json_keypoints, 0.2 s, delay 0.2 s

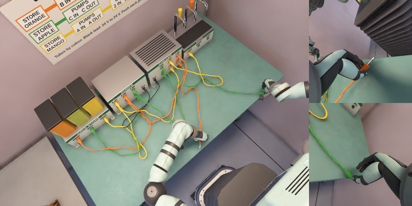R 384 -461 54, -6 -8 -100, 74 -67 1, 20, tips 13 23 104, 18 56 106, 4 56 105. L 424 -19 34, 6 -8 -100, 72 69 -1, 10, tips 13 -29 104, 18 -51 105, 4 -52 105. Base. Camera 321 231 1104, 36 -18 -92, -64 -76 -10
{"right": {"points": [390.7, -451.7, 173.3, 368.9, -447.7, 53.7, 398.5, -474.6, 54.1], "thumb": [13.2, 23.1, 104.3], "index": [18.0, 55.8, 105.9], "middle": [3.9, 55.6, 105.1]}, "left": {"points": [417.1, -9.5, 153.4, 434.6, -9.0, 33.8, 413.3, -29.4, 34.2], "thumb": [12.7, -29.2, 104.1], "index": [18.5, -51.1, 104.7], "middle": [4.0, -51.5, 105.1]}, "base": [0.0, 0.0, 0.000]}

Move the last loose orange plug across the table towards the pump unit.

{"right": {"points": [390.8, -451.6, 173.2, 368.9, -447.6, 53.6, 398.6, -474.8, 54.0], "thumb": [13.3, 23.1, 104.4], "index": [18.1, 56.3, 105.2]}, "left": {"points": [448.2, 7.2, 153.7, 461.0, 1.1, 34.1, 443.3, -8.0, 34.3], "thumb": [14.4, -47.4, 97.3], "index": [17.5, -40.4, 100.8], "middle": [3.5, -45.5, 102.2]}}
